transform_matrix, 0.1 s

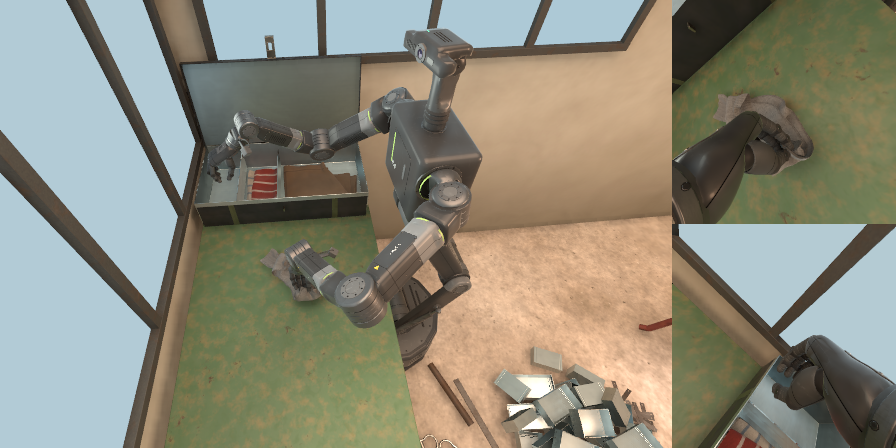R 631 -209 1064, 7 1 -100, 99 14 7, 17, tips 15 31 124, 21 63 125, 4 63 125, -13 63 122, -27 65 110. L 383 162 855, -3 44 -90, -5 89 44, 0, tips 14 -49 122, 24 -57 125, 3 -57 125, -13 -52 121, -28 -54 109. Base. Camera 392 777 1933, -10 -63 -77, -99 16 0
right matrix: -0.140 0.988 0.069 0.631 0.990 0.140 0.006 -0.209 -0.004 0.070 -0.998 1.064; gripper: 0.017; thumb: 0.015 0.031 0.124; index: 0.021 0.063 0.125; middle: 0.004 0.063 0.125; ring: -0.013 0.063 0.122; little: -0.027 0.065 0.110
left matrix: -0.998 -0.052 -0.033 0.383 -0.061 0.895 0.442 0.162 0.007 0.444 -0.896 0.855; gripper: 0.000; thumb: 0.014 -0.049 0.122; index: 0.024 -0.057 0.125; middle: 0.003 -0.057 0.125; ring: -0.013 -0.052 0.121; little: -0.028 -0.054 0.109
base: 0.000 0.000 0.000

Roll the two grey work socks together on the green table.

right matrix: -0.141 0.988 0.070 0.630 0.990 0.140 0.007 -0.210 -0.003 0.070 -0.998 1.064; middle: 0.004 0.064 0.125; little: -0.027 0.066 0.110
left matrix: -0.998 -0.050 -0.035 0.383 -0.061 0.830 0.554 0.150 0.002 0.555 -0.832 0.855; thumb: 0.020 -0.079 0.103; index: 0.020 -0.038 0.116; middle: 0.004 -0.047 0.120; little: -0.028 -0.053 0.109
